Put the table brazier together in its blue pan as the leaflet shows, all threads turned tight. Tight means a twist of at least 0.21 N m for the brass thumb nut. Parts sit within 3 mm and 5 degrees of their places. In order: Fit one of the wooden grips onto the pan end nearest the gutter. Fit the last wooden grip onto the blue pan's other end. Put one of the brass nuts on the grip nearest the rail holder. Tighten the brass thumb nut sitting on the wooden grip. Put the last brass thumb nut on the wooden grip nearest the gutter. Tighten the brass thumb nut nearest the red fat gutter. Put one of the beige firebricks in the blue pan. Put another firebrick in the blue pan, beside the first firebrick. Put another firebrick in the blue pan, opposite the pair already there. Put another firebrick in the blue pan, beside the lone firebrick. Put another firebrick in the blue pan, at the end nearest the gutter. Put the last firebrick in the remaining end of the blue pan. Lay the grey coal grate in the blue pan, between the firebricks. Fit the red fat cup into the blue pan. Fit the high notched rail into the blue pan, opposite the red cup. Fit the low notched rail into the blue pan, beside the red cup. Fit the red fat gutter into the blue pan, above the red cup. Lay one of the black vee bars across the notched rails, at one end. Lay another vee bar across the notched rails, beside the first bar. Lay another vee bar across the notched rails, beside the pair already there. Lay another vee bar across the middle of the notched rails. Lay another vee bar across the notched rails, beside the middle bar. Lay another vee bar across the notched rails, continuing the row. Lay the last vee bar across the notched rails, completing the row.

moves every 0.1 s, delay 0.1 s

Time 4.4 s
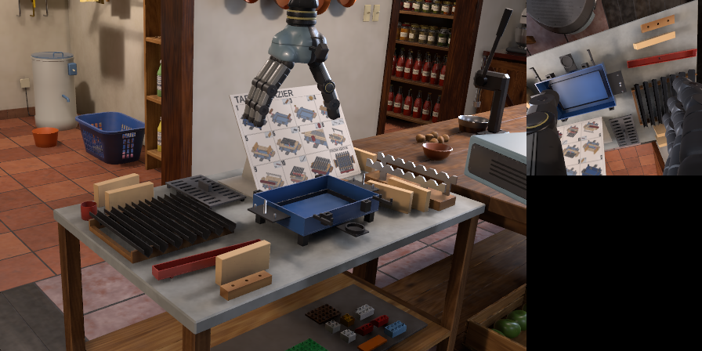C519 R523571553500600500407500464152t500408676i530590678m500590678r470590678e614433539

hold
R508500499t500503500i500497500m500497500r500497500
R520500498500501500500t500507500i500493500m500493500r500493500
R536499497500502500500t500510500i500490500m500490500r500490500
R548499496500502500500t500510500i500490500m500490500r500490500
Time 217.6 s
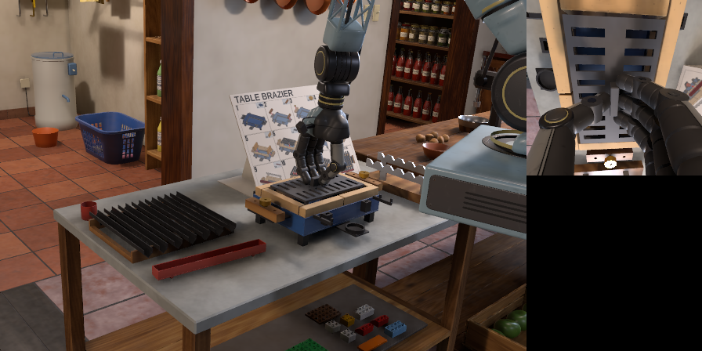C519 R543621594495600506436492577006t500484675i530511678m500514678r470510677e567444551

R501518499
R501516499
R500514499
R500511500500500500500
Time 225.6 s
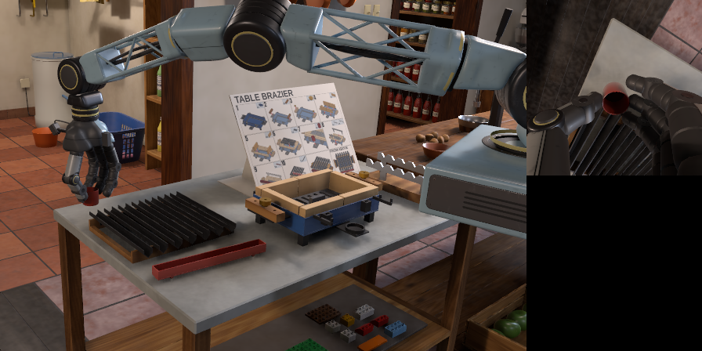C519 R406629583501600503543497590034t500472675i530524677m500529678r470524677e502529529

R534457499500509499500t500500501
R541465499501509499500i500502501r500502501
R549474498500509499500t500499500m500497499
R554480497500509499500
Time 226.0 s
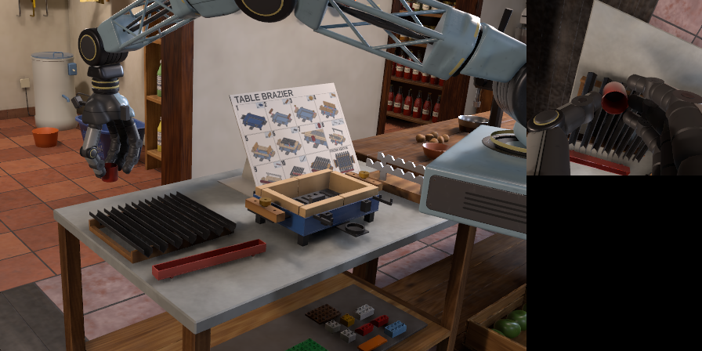C519 R420614582501600503554497584035t500471676i530526678m500528678r470526678e506505518

R557486498500509498500m500498500r500501500
R558492498500509498500
R558496497500508498500
R560498497500508499500e518467484
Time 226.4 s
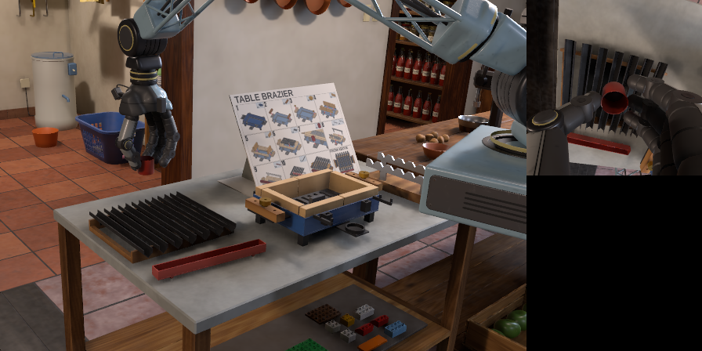C519 R439609580501600502563498578035t500470676i530526678m500528678r470526678e513485510

R560499497500508499500t500502500e518471485
R559500498501509498500e518473489
R559500498500509498500e519474493
R559499499500509498500
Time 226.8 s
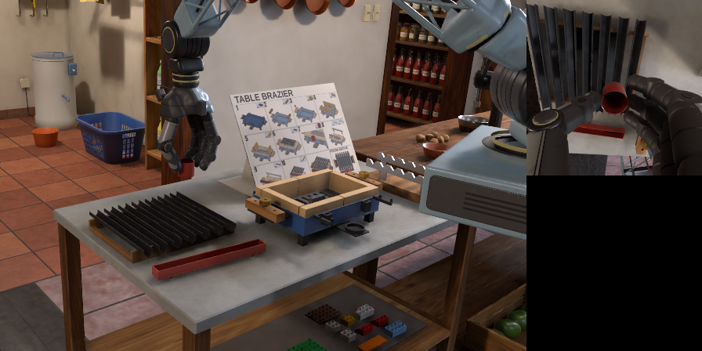C519 R466608578502600502573497569035t500470676i530526678m500528678r470527678e521471505

R559500498500509499500t500501499
R558500497500509499500
R559500497500509499500i500501500
R559499498500508498500
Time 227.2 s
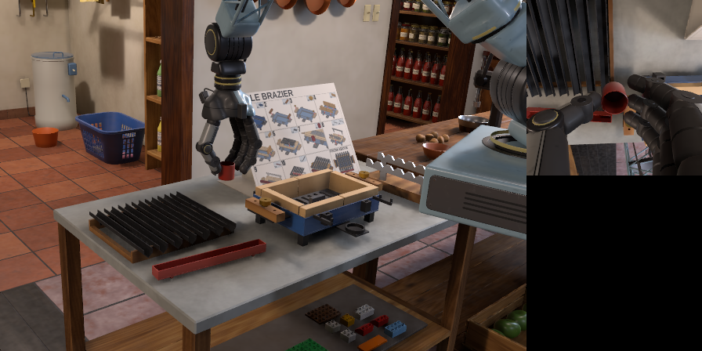C519 R490608577502600502581497559035t500470676i530526678m500528678r470527678e530461503

R559499498500508499500
R558499498500508499500t500503500i500499500m500497499r500499500
R559500498500509499500
R559500497500508499500e518484505
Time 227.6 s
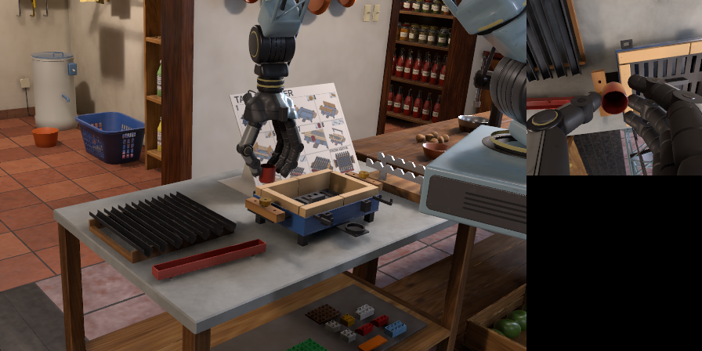C519 R513608575502600502587497549034t500470676i530527678m500528678r470526678e539452505

R559500497500507499500
R559499498500507499500
R559499498499507499500t500501500
R558500498499506499500
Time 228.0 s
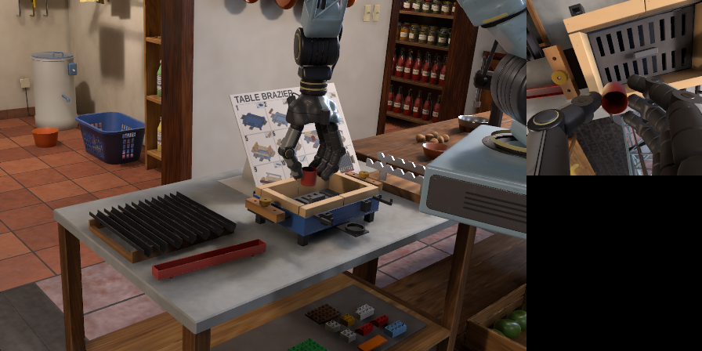C519 R537608573503600501592497539034t500471676i530526678m500528678r470526678e548444509

R554501498500505499500
R548502498500504499500m500498500r500501500
R534505499500503499500i500501500
R520510499500503499500
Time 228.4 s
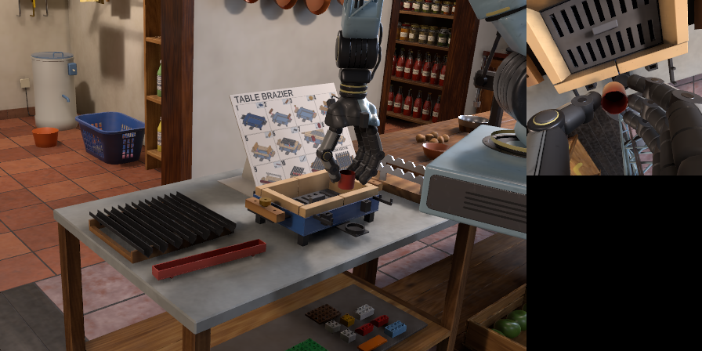C519 R556609572503600501594497534034t500470676i530526678m500528678r470526678e557438516

R508509500
R502504500500501499500t500501499
hold
hold
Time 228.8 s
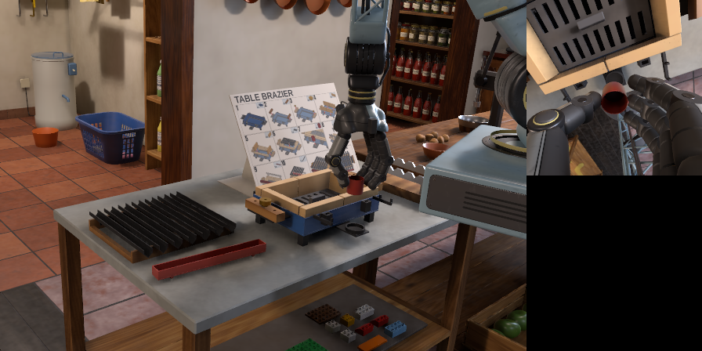C519 R561612571504600500595496531035t500470676i530527678m500528679r470527678e557439520

R500500500t500501500
R500500500 B498500499
B493500499
B488500500
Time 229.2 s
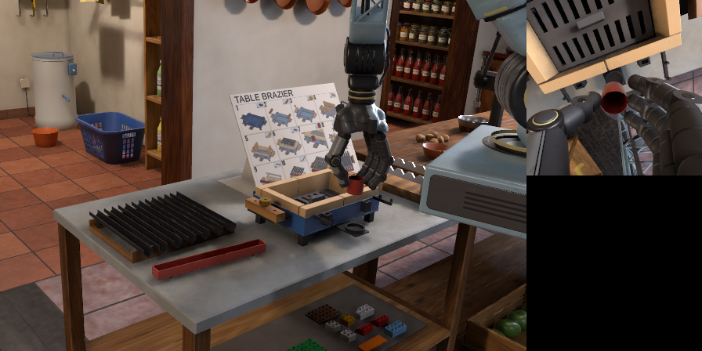C519 R561612571504600500595496531035t500470676i530527678m500528679r470527678e557439520

B489500500
hold
hold
hold
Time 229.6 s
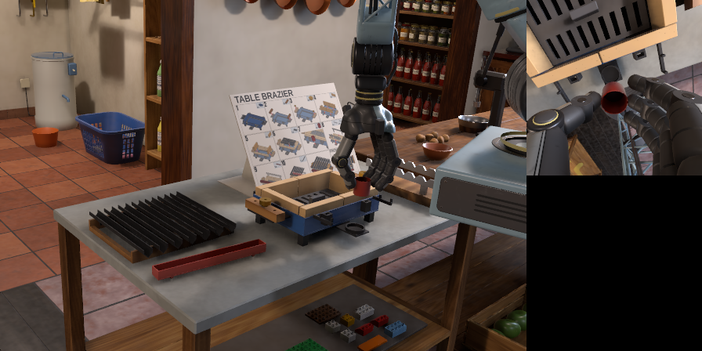C519 R565612569504600500595496531035t500470676i530527678m500528679r470527678e561439518

hold
hold
hold
R500512500
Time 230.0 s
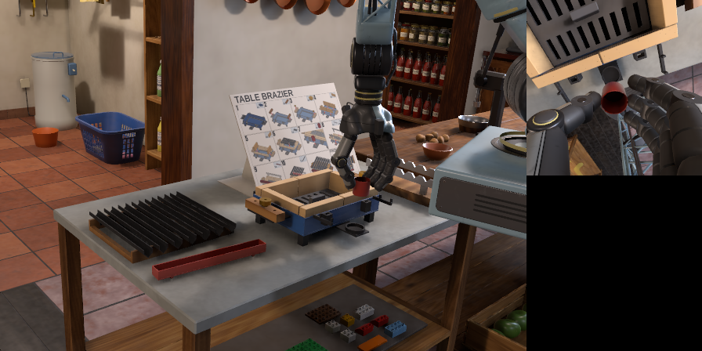C519 R565612569504600500595496531035t500470676i530527678m500528679r470527678e560439518

R500524500
R499537501e477523532
R498539502e473528533
R499534500e479525531
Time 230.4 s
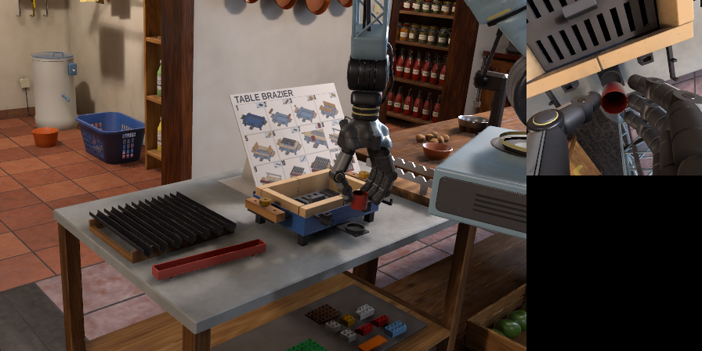C519 R564620570504600500595496531035t500470676i530527678m500528679r470527678e555444526

R499524500
R501512500
hold
hold
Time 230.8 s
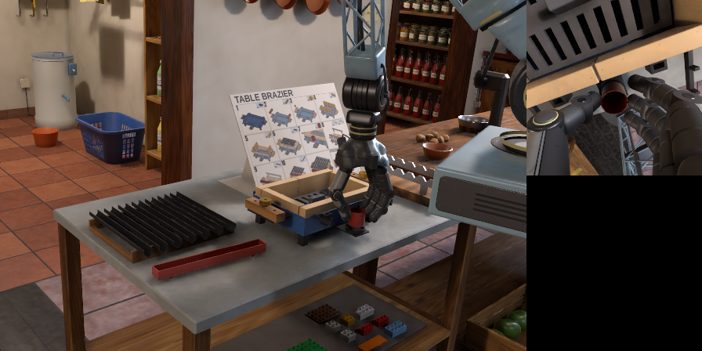C519 R564631570504600501595496531035t500470676i530527678m500528679r470527678e549452536

hold
hold
R499503500501499501500
R499505499502499501500
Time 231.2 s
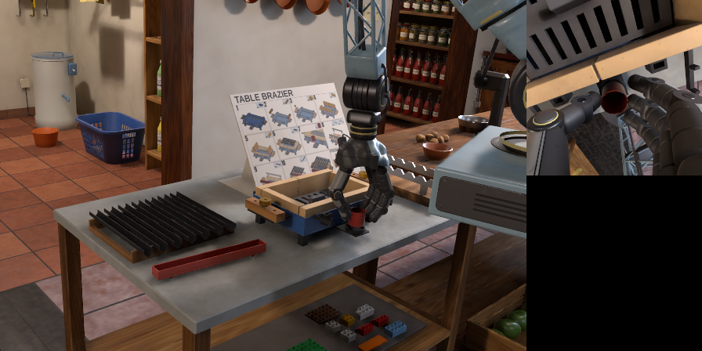C519 R564631570504600501595496531035t500470676i530527678m500528679r470527678e550452536

R500506499502500501500
R500505499
R500504499
R500504501
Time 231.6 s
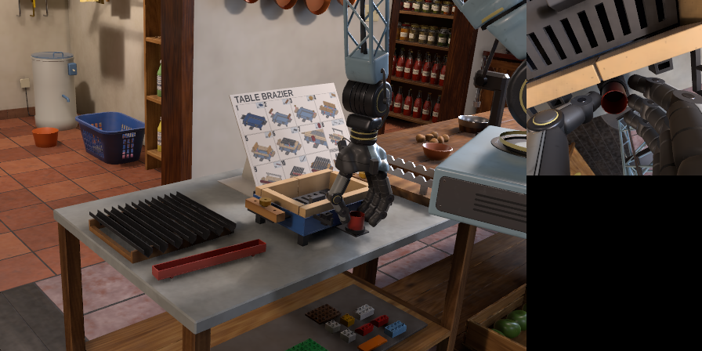C519 R564633569503600503595496531035t500470676i530527678m500528679r470527678e553452542

R500505500
R500505500
R500503500500499500500
hold
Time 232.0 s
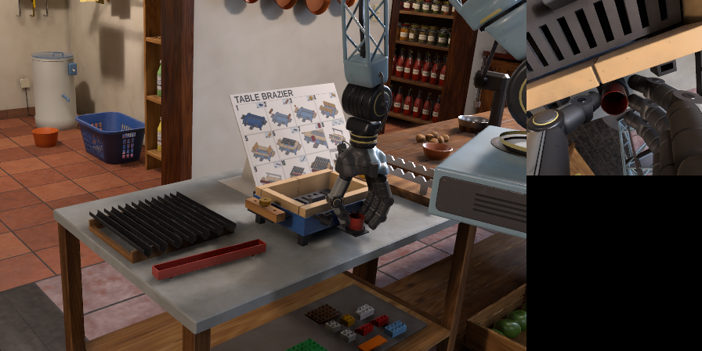C519 R564635570503600503595496531035t500470676i530527678m500528679r470527678e552453543

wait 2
Rt500501500m500499500
Rt500499500m500501500
Ri500501500r500501500
Rt500498500i500502500m500501500r500502500
Rt500498500m500502500
Rt500496500i500504500m500504500r500504500
Rr500504500
hold
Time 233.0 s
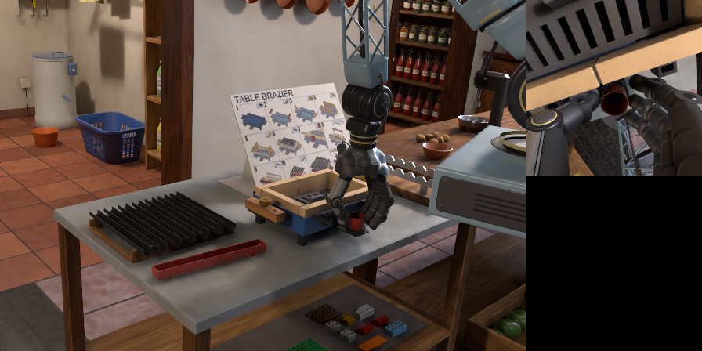C519 R564635570503600503595497532040t500468676i530529678m500530679r470529678e551454543

hold
Rm500500499
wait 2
R500491500
R500481501
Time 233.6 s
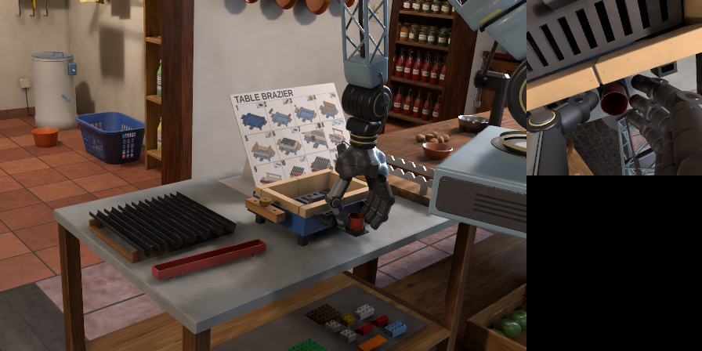C519 R564635570503600503595497532044t500465676i530532678m500532678r470532678e551454543

R502472504500499500500
R505468507500497500500t500503500i500498500m500499500r500498500
R512467518500495499500t500506500i500495500m500495500r500494500
R522469532500494499500t500510500i500491500m500492500r500491500
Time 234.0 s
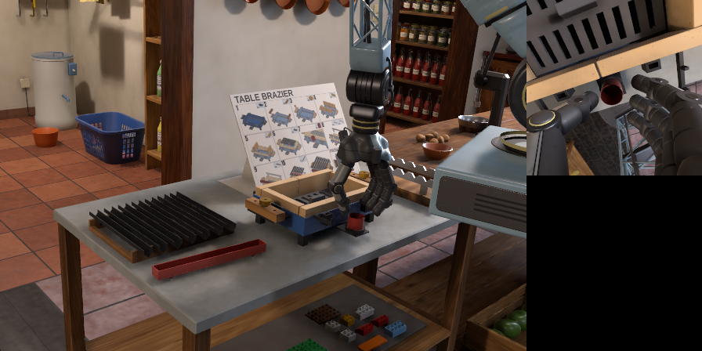C519 R564627570502600503594497533044t500465676i530532678m500532678r470532678e556446535

R529477543500494499500t500511500i500489500m500489500r500489500
R531486548500494499500t500506500i500495500m500490500r500494500
R532493549500494499500t500506500i500495500m500495500r500495500
R532497549500494499500t500502499i500499500m500501500r500499500
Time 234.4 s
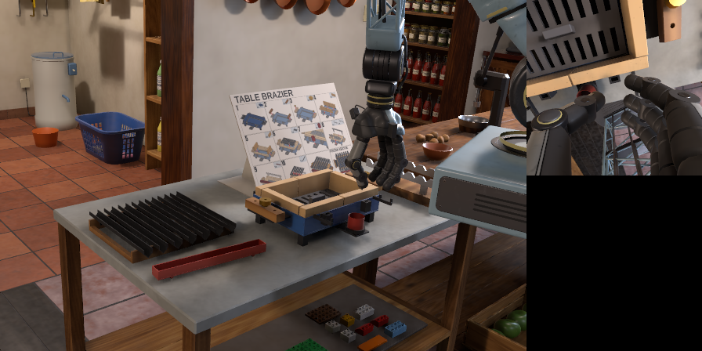C519 R575615586503600503591496542023t500476676i530522678m500522678r470521678e562442535

R533499550500494499500t500505498i500497499m500500499r500497499
R533500550500494499500t500502500i500499500m500499500r500498500
R533501550500493499500t500502500m500499500e508513534
R532500549501493499500t500505499i500498500m500497500r500497500e509513533
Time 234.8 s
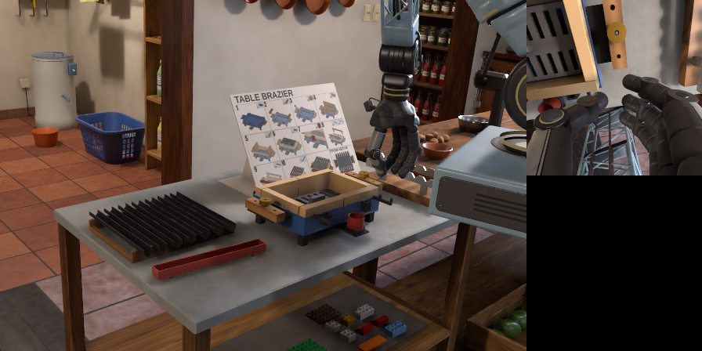C519 R589615605503600503587496549018t500480675i530519678m500521677r470519678e567445549

R532500549501494499500t500499500i500499500m500498500r500500499
R532500549501494499500t500499500r500501500
R533501549500494499500r500501500
R532500549500494500500
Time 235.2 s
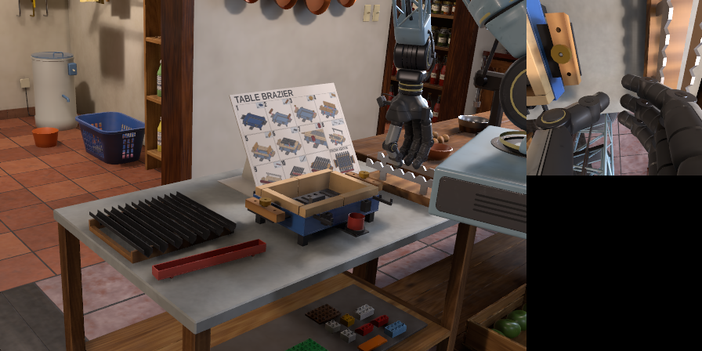C519 R602615625504600503582495557015t500481675i530518678m500519678r470518678e571451563

R532500549501495500500
R532501548501496500500
R530503544501496499500
R525506537501496499500e510519526
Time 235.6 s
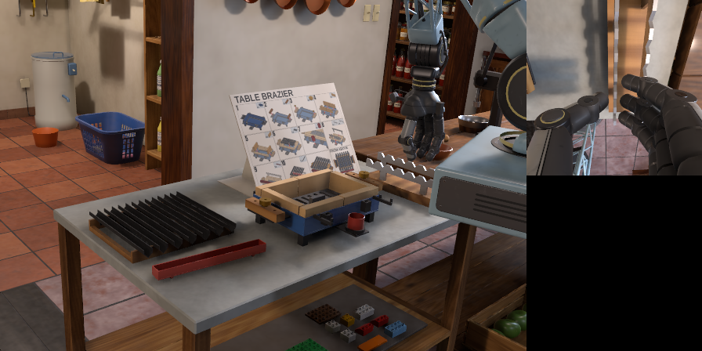C519 R616615644504600503577495563016t500480675i530518678m500519678r470518678e578457576

R515511522501497500500
R505515508
R500511501
R499505499
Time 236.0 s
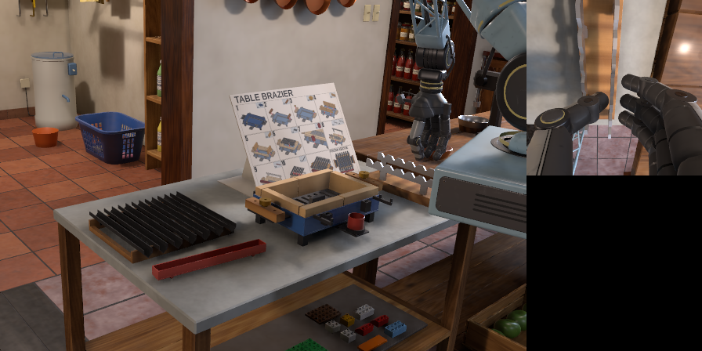C519 R623619654504600503575494566016t500480675i530518678m500519678r470518678e582464585

hold
hold
hold
R499507501
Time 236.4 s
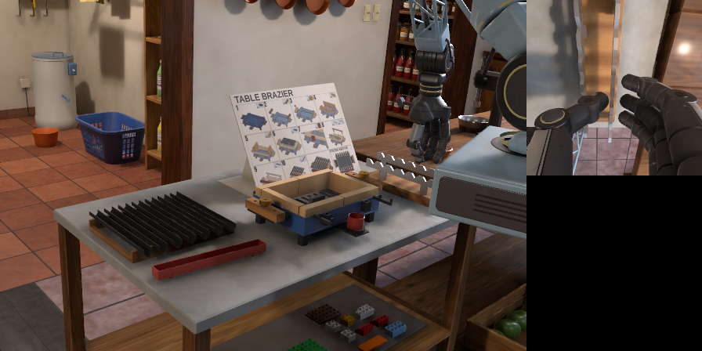C519 R623620654504600504575494566016t500480675i530518678m500519678r470518678e582464586

R499514501500501500500
R499518501
R499517500
R500513499
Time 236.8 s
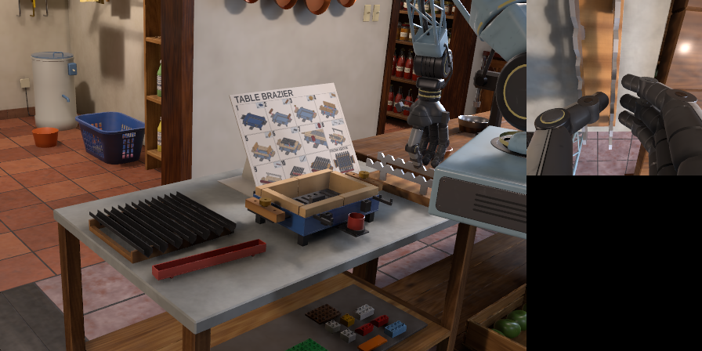C519 R623625655505600504575494566016t500480675i530518678m500519678r470518678e582467588

R500508500
R500504500
hold
hold
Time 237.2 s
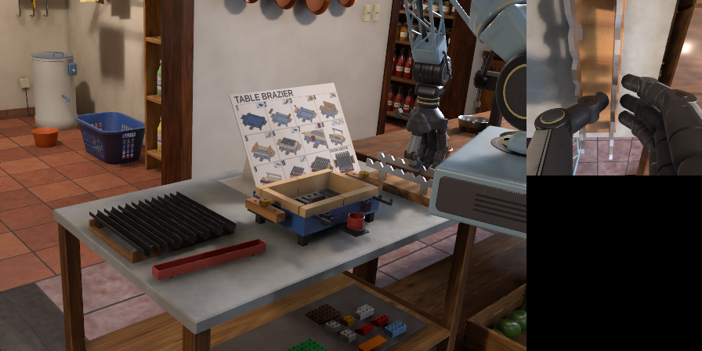C519 R623629654505600504575494566016t500480675i530518678m500519678r470518678e582469590

Rt500501500i500499500m500499500r500499500
Rt500504500i500496500m500496500r500496500
hold
Rt500504500i500495500m500496500r500495500
Rt500504500i500495500m500496500r500495500
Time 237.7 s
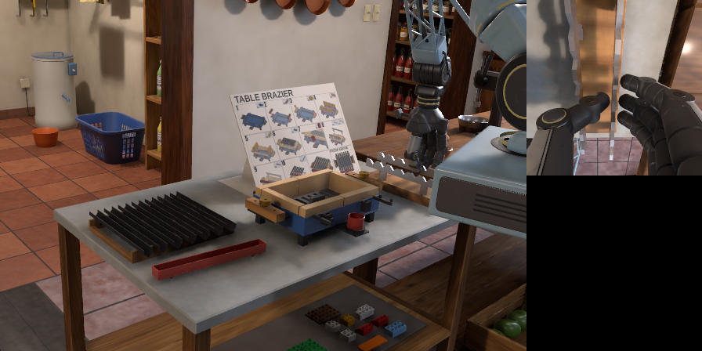C519 R623629654505600504575494566010t500482675i530516678m500516678r470516678e583469590

Rt500504500i500495500m500496500r500495500
Rt500504500i500495500m500496500r500495500
Rt500499500i500500499m500496500r500501500
Rt500501500i500499500m500501500r500499500
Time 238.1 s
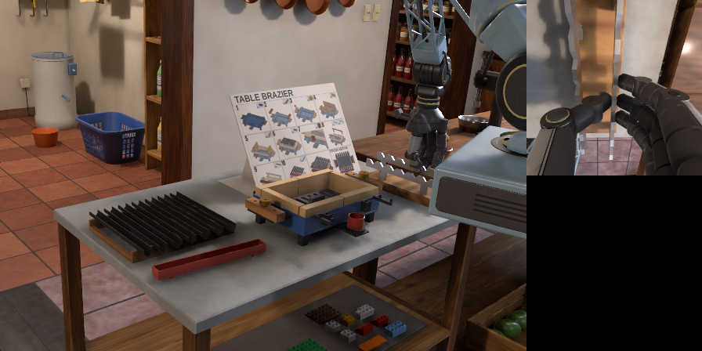C519 R623629654505600504575494566004t500485676i530511678m500512678r470511678e583469590

Rt500509496i500495498m500497498r500495498
Rt500518492i500491497m500493497r500490496
Rt500522489i500488495m500489496r500487495
Ri500488495m500489496
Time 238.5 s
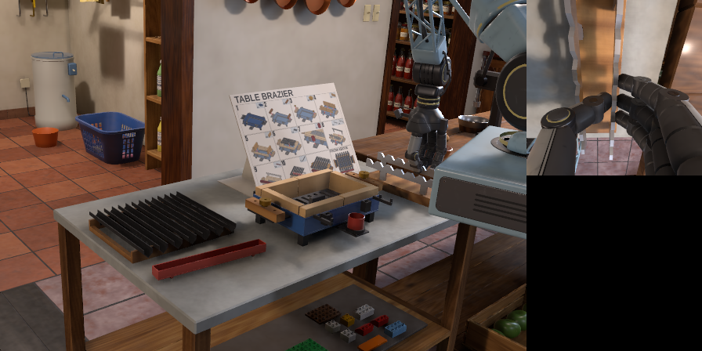C519 R623629654505600504575494566001t500487675i530511678m500511677r470511678e583469590

hold
Ri500488495r500488495
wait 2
R500493500
R500486500
R500482500
R500480500
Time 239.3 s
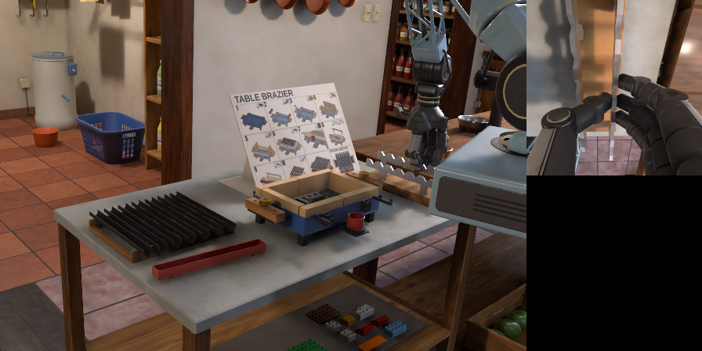C519 R623627654505600504575494566000t500487675i530510678m500511678r470510678e582468589

R499478500500497500500
R498474499500494500500
R493468496501489500500
R486464493501484500500
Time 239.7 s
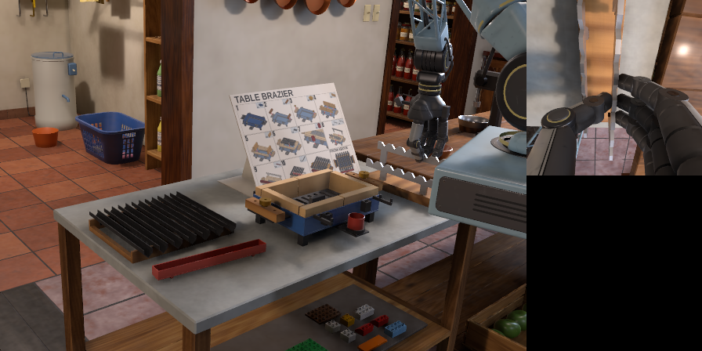C519 R622618654504600504572494569000t500487675i530510678m500510678r470510678e582463584

R477466490500481500500
R471472487500480499500e495479471
R465480484500480499500e493482472
R461484482501480500500e494483473
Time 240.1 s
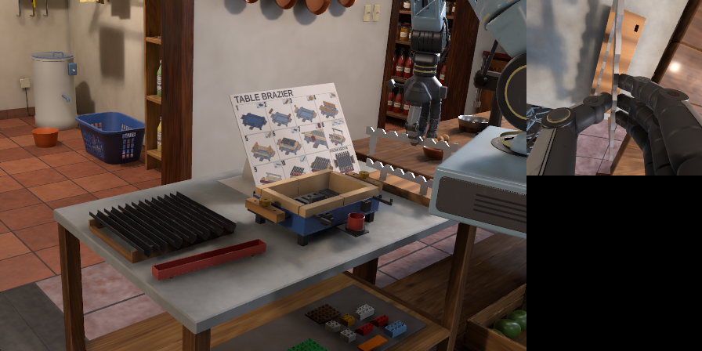C519 R614606651504600506554493584000t500487675i530511678m500510678r470510678e582452573

R457489480500480500500e495485475
R454492479500480500500e494487476
R452496478500480500500e494490478
R453498478501480501500e494491481
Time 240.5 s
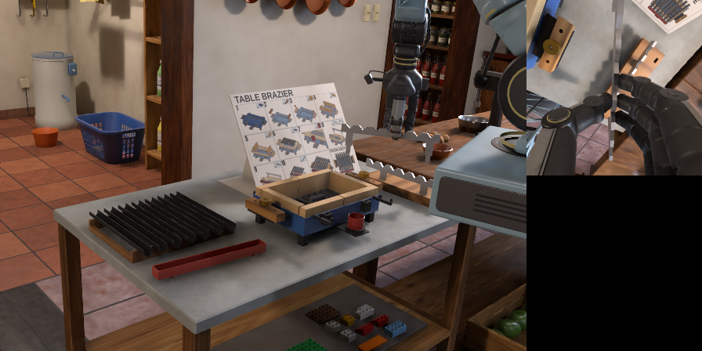C519 R597601644502600508528492596000t500487675i530511678m500510678r470510678e579446563

R455498479501480501500e495493483
R456499480500480501500e496493485
R456499479500480500500e496495486
R455499480501480501500
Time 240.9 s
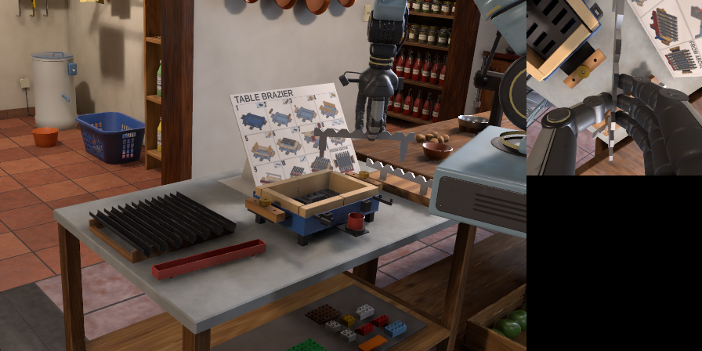C519 R578601636500600509500491600000t500487675i530510678m500510678r470510678e576443555

R454498479501480501500
R454498478500480501500
R452499478500480501500
R450499477500481501500
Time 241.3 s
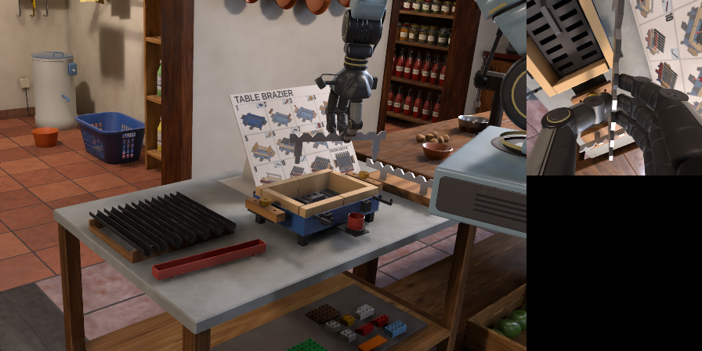C519 R560601628497599510472490596000t500487675i530510678m500510678r470510678e574442550

R449500477500483501500
R449503476500484501500
R458510480500483501500
R470515486501483501500
